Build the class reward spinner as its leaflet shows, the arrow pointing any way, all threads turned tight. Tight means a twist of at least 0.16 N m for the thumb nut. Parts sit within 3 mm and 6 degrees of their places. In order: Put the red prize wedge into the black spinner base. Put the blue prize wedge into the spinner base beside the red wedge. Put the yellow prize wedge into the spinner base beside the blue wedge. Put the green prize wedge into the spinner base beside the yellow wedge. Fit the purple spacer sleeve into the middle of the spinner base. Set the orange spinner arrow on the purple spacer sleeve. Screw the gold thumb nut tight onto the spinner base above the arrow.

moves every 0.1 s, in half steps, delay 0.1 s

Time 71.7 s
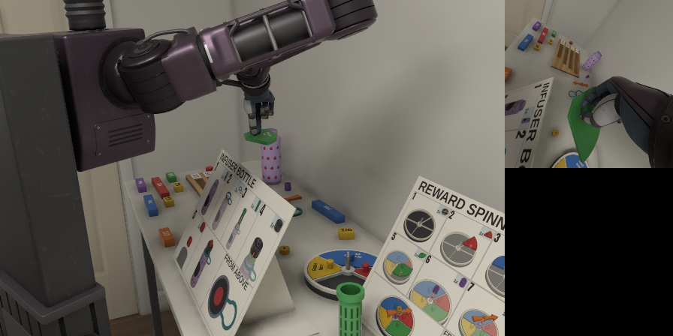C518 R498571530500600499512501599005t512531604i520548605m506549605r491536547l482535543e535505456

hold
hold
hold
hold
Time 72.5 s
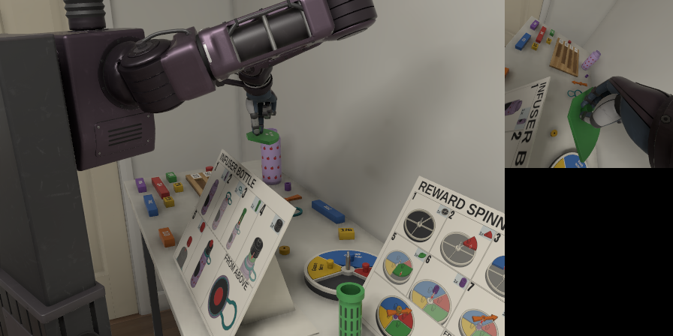C518 R501571531500600500514501599005t513531604i520548605m506549605r491536547l482535543e535506456

R618498536499544496500e501502499
R632498530499552496500e500500503
R627498519500556494500e500502503
R613498501500558494500e500504503
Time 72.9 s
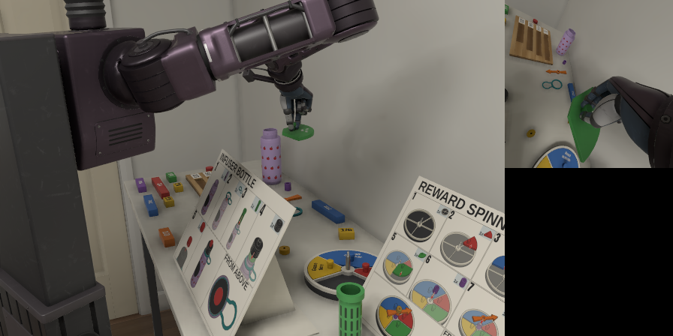C518 R524571537501600499543501590005t513531604i520548605m506549605r491536547l482535543e535506455

R597500484499558493500
R579512465499558493500
R564534446497560494500
R547562427497560494500
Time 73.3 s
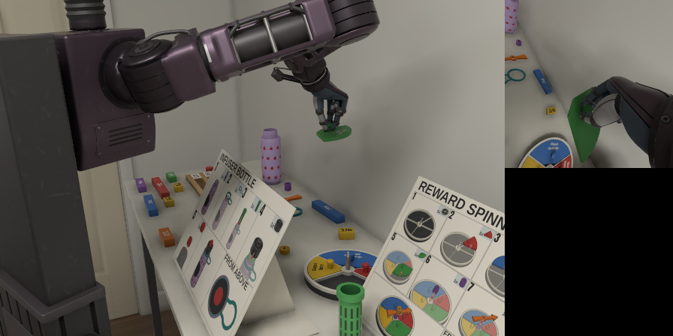C518 R542573533504600497574499567005t513531604i520548605m506549605r491536547l482535543e536508455

R530584409496558496500e509540478
R508598391496558496500e510544466
R495602377497558497500e507552461
R479604369497558497500e506554459
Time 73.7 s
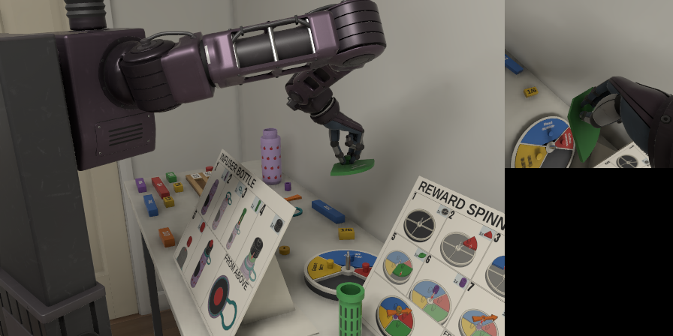C518 R548590514504600493594498533005t513531604i520548605m506549605r491536547l482535543e538515450

R472604370496558498500e503532483
R471604398496558498500e502524531
R480602437493558498500e502532564
R490604474493556498500
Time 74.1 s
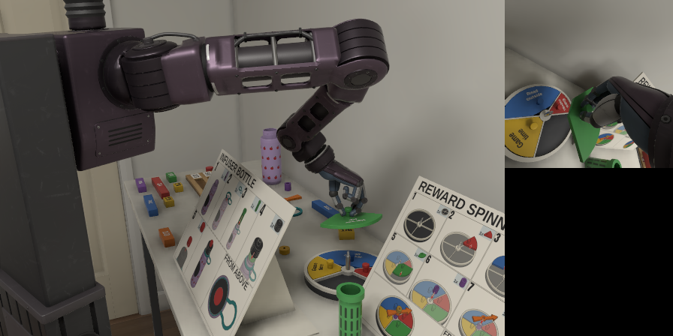C518 R544611491502599490600497494005t513531604i520548605m506549605r491536547l482535543e538523447

R496604493494552500500e493572566
R497600500497540500500e488574558
R499592501499528501500e486566546
R497568500500514500500
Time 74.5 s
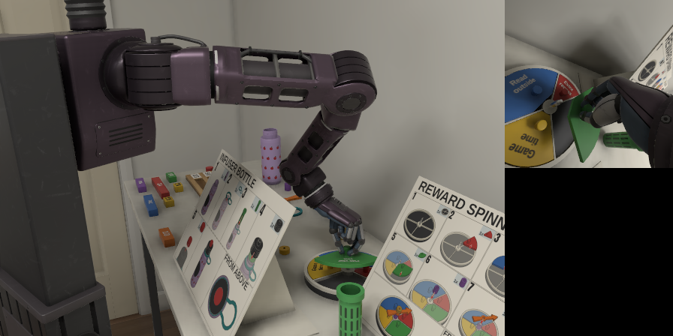C518 R543631489498599486593496463005t513531604i520548605m506549605r491536547l482535543e537536461

R499544501
R499520501
hold
Rt502508498i499493498
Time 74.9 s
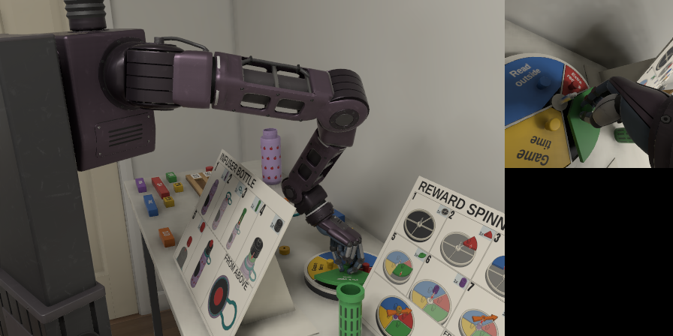C518 R543640489498599486591497459005t513531604i520548605m506549605r491536547l482535543e535544465

R497498500
hold
R497500500497504500500
R499502499494510500500
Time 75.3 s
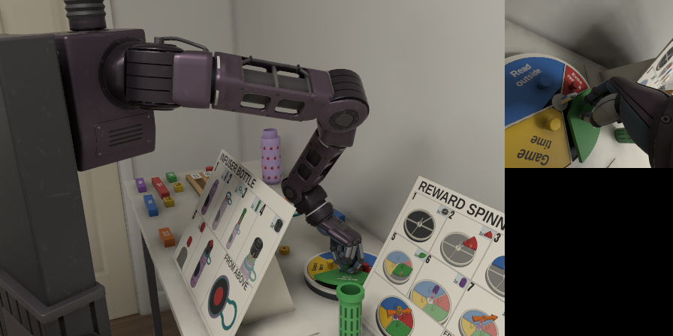C518 R543640489498599486591497460005t513531604i520548605m506548605r491536547l482535543e535544465

R499506501494510500500
R499508501497506500500
R499508501
R498504504
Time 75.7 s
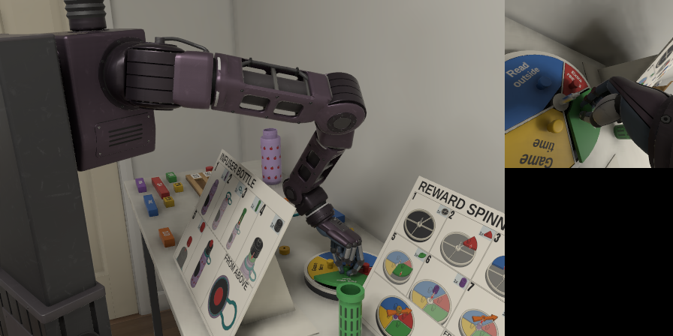C518 R543641489497599484589495455005t513531604i520548605m506548605r491536547l482535543e534546466

R498502507503500500500
R498502504504500499500
R499506499510500496500
R496508496519500496500
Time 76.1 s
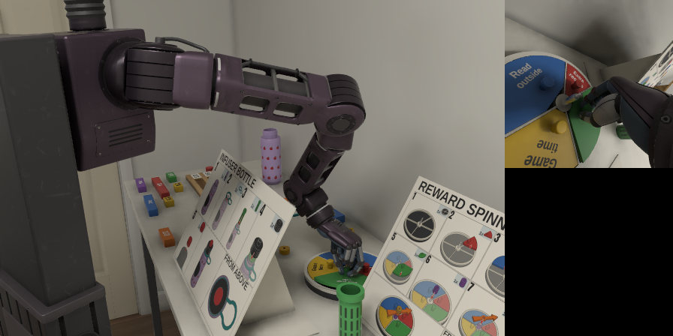C518 R543642489497599486589496455005t513531604i520548605m506548605r491536547l482535543e534546467

R495506494520500495500
hold
hold
hold
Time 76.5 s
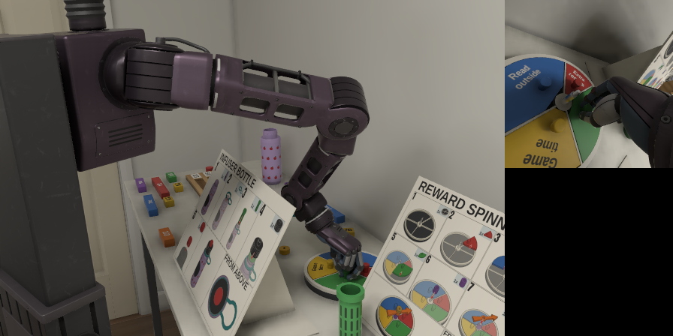C518 R543643489499600496589499455005t513531604i520548605m506548605r491536547l482535543e535547462

hold
Rt501505498i498496498m500497498
Rt500502499i499499499m500499499
Rt500499500i500501500m500501500
Rt500497500i501503500m500503500
Rt500495500i500505500m500505500
Rt500492500i500507500m500508500r500499503l500500502
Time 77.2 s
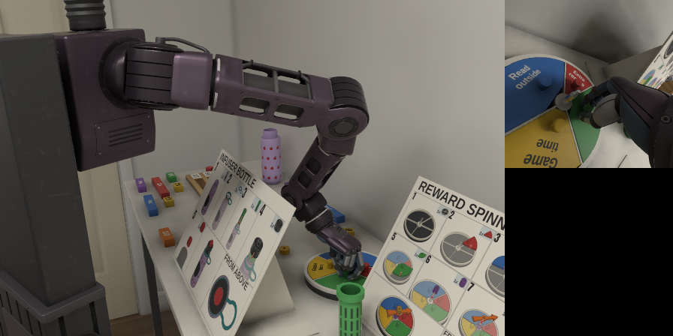C518 R543643489499600495589498454009t513529604i520551605m506551605r491536547l482535543e535547462

Rt500491500m500506500l500499503
Rt500492500i500503500m500503500r500498506l501498505
R500496500r500500504l500499503
R500486500t500497501r500500503l500500503
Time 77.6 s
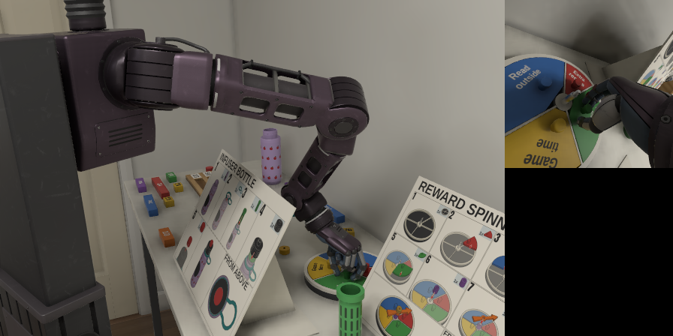C518 R543643489499600495589498454024t513520604i520557605m506557605r491534552l482533547e535547462

R499470501t500497500i500504500m500504500r500500502l500500501
R498446507500498500500t500499500l501500501
R504428519500492500500r500500502l501500501
R511430550500480500500
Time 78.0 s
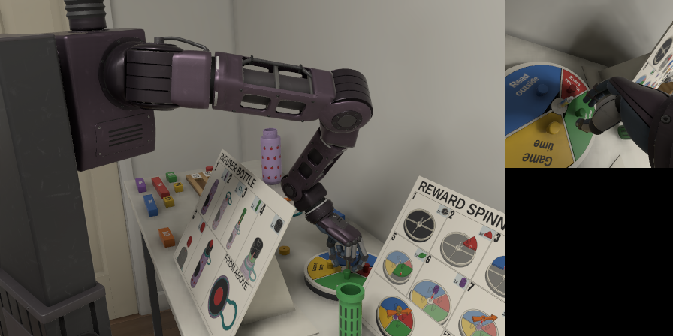C518 R543636490500600495589498455031t513517604i520560605m506561605r491534554l482533549e536544461

R514448583500468500500r500500501l500500501
R511472612503458500500
R505488626503452500500e485492572
R491496631503448500500e479498580
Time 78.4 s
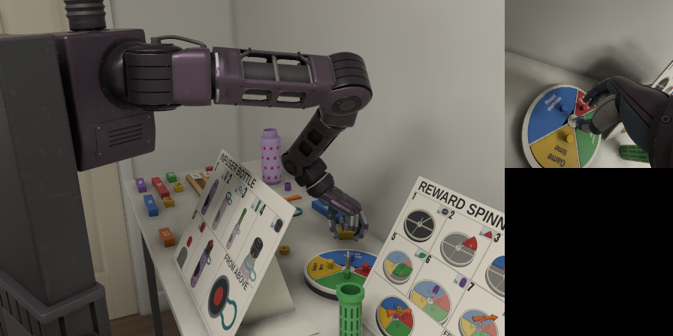C518 R546627506500600496597499476031t513517604i520561605m506561605r491534555l482533550e536537465

R478498629503450500500e474502578
R459500623503462500500e467512579
R445498617503476500500e460516581
R431498611501488499500e452520583
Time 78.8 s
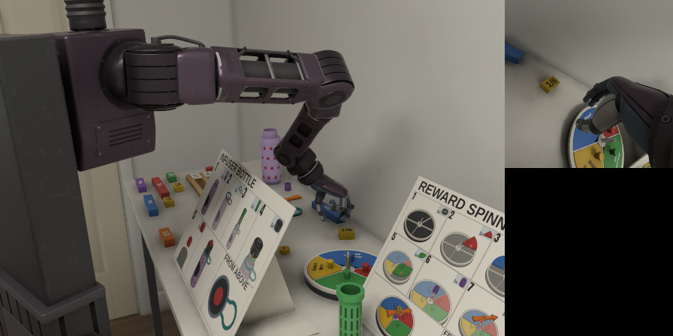C518 R541627531501600498600500506031t513517604i520561605m506561605r491534555l482533550e531537480

R428500599e446522580
R438500574e454518562
R454498548e469510537
R475498520e484506521
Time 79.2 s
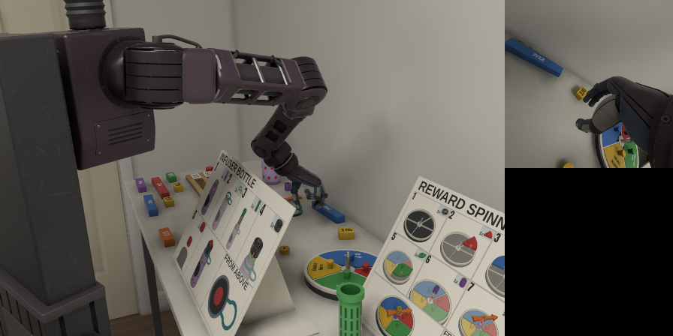C518 R529627549501600498600499509031t513517604i520561605m506561605r491534555l482533550e521541496

hold
R497498500
hold
hold
B501502499
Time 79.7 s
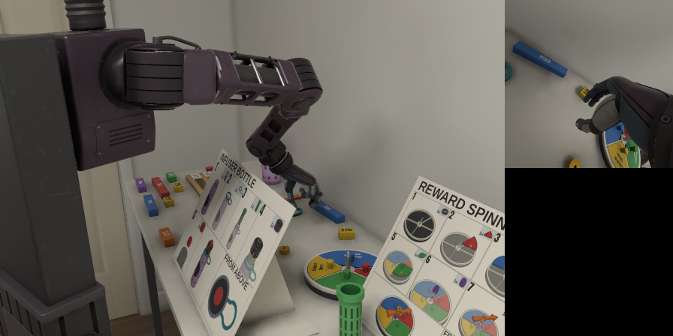C518 R527627551501600498600499509031t513517604i520561605m506561605r491534555l482533550e519542498

B505509498
B511519495
B517529493
B522538490
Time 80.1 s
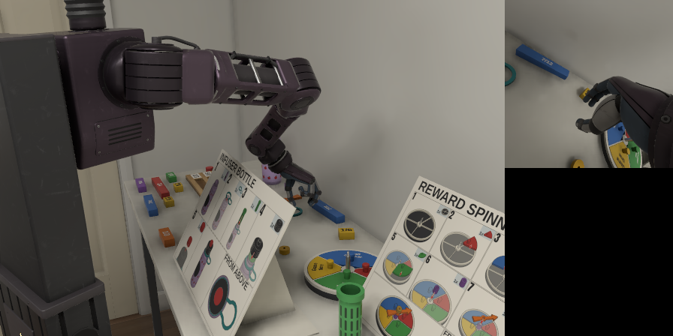C518 R526627553501600499600499508031t513517604i520561605m506561605r491534555l482533550e518542501

B527546488
B531553486
B533557486
B534559485
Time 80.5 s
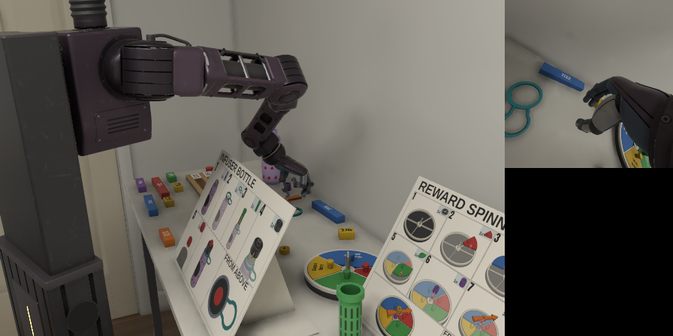C518 R523627573501600498600499505031t513517604i520561605m506561605r491534555l482533550e514542518

B536560484
B536561484
B534558485
B531553487
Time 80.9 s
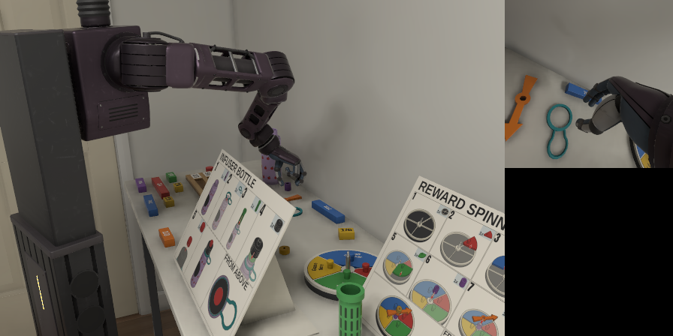C518 R521627596501600498600499500031t513517604i520561605m506561605r491534555l482533550e510542542

B528547488
B523540490
B518532491
B513523494
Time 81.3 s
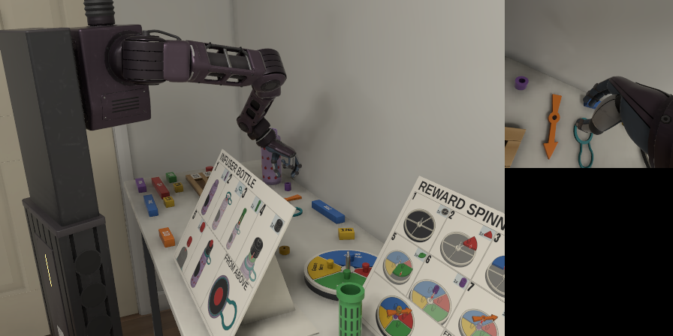C518 R520627614501600498600499497031t513517604i520561605m506561605r491534555l482533550e507542561

B508513497
hold
hold
hold
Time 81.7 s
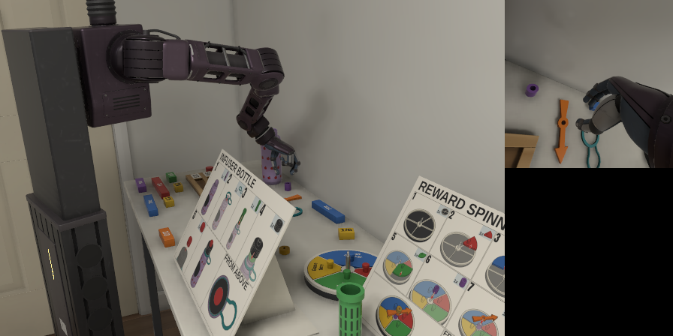C518 R519627619501600498600499496031t513517604i520561605m506561605r491534555l482533550e506542567

hold
hold
hold
hold
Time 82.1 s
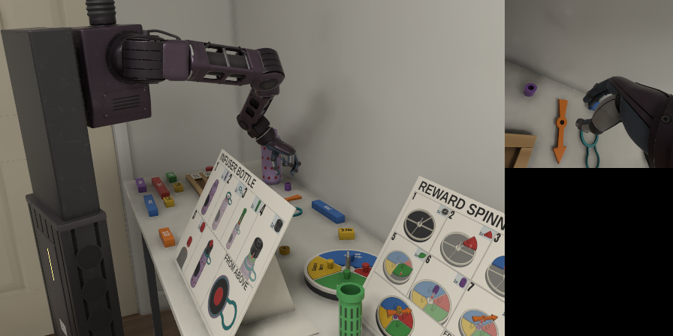C518 R520627618501600498600499496031t513517604i520561605m506561605r491534555l482533550e506542567

hold
R500498510500494500500
R501498524500484500500
R503498547500470500500e493514505
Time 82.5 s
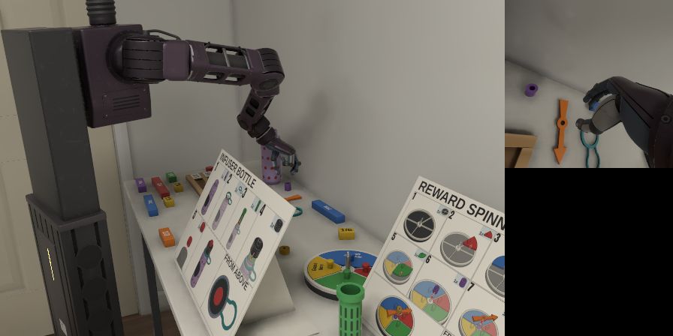C518 R520627619501600498600499499031t513517604i520561605m506561605r491534555l482533550e506542567

R505500566503458500500e491526505
R509506580503448500500e485540508
R511514584503446500500e478546511
R508534575502450501500
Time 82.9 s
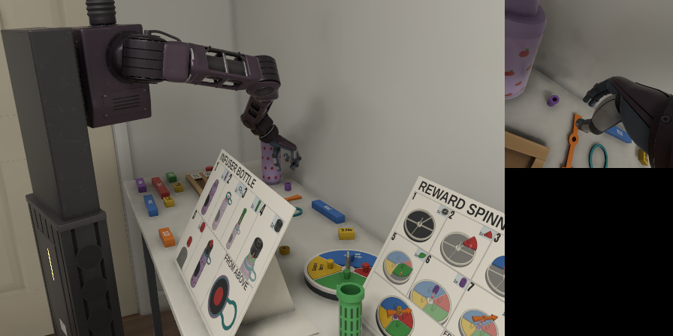C518 R521628632501600499596500527031t513517604i520561605m506561605r491534555l482533550e504546569

R507552560502460501500
R504552539502474501500
R500538518501488498500
R498520506501496498500
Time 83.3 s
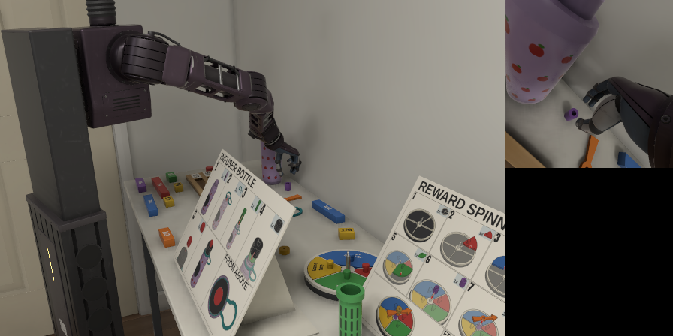C518 R523636643499600499588501548031t513517604i520561605m506561605r491534555l482533550e496556573

R500508500501498498500
hold
hold
hold
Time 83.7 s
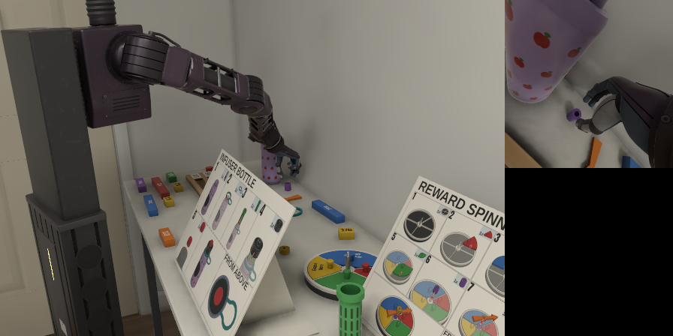C518 R523638643500600500586500550031t513517604i520561605m506561605r491534555l482533550e494558574

R497518500
R497536503
R496544502
R497534500
R498520499
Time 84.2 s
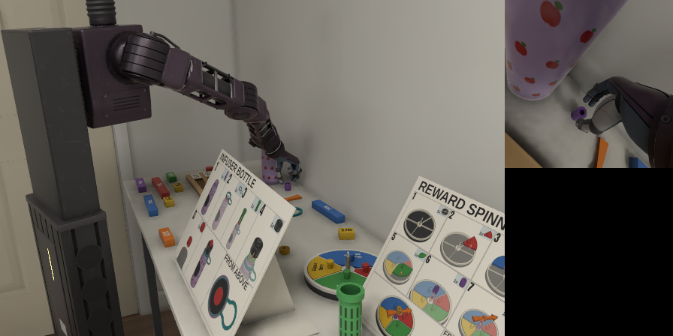C518 R523644644500600500586500550031t513517604i520561605m506561605r491534555l482533550e489563576

hold
hold
Rt500504500i500496500m500496500
hold
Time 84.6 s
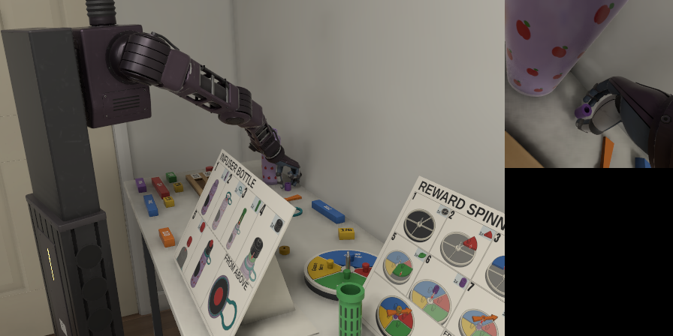C518 R523646644500600500587500550031t513517604i520561605m506561605r491534555l482533550e486566577

Rt500504500i500496500m500496500
Rt500503500i500496500m500496500
Rt500503500i500496500m500496500
Rt500503500i500496500m500496500
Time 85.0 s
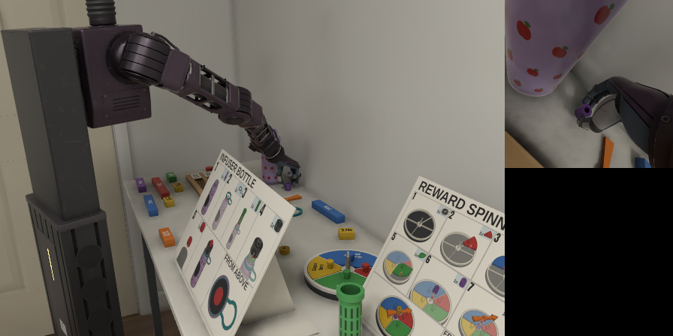C518 R523646644500600500586500550022t513522604i520556605m506556605r491534555l482533550e486566577

Rt500503500
Rt500499500i499500500m499500500
Rt500504499i499498499m499498499r500500499
Rt501509498i499496499m500496499r500500498l501500498
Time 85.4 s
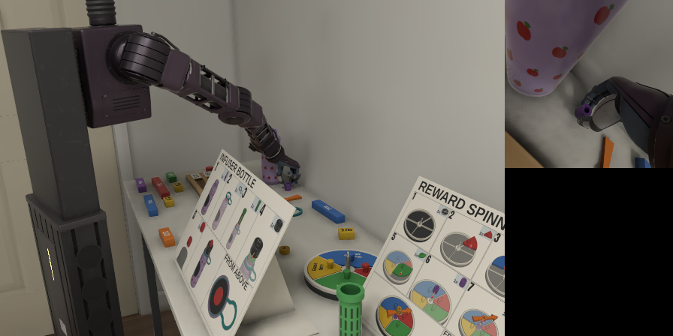C518 R523646644500600500586500550018t513523604i520553605m505554605r491534555l482533550e486566577

Rt501511497i499495499m500495498
R497492500r500500498
R497484500t500510497i499494498m500494498r500500498l500500498e516494487
R498470499r500500498e531488479
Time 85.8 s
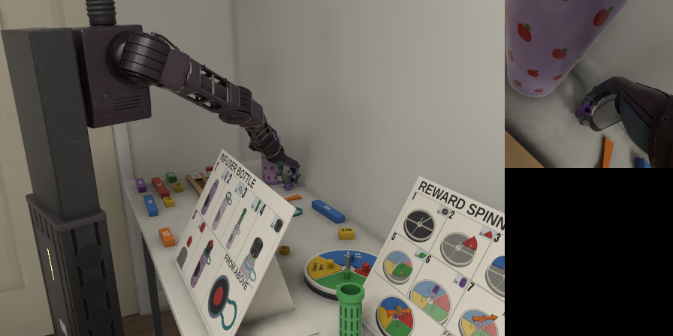C518 R523646644500600500586500550015t513525604i519553605m505553605r491534553l482533548e486565577

R500462497r500500498l500500498
R498470499t501509498i500496499m500495498r500500498l501501498
Rt501507499i500497500m499496499r500500498
Rr500500498l500501498
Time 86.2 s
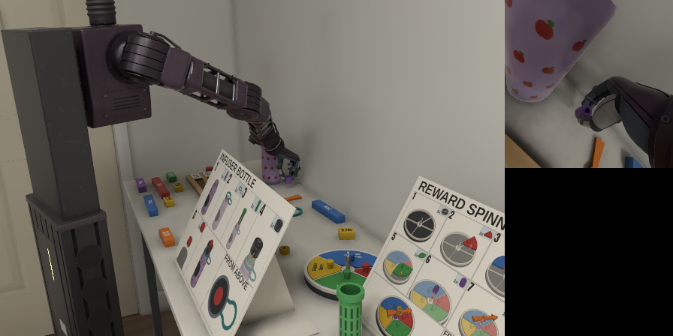C518 R523640643500600500586500550015t513525604i520552605m506553605r492534550l482534545e492562574

Rr500501498
R497498500t500507498m500496498
R500490497
R499478492
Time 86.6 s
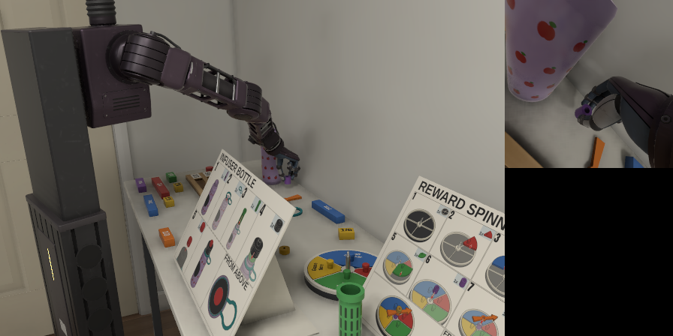C518 R523640643500600500586500550015t513524604i520552606m505553605r492535548l482535544e492562573

R503456471
R509432440
R514426402
R518444375t501509497i499496498r500501499l500500499e581448375
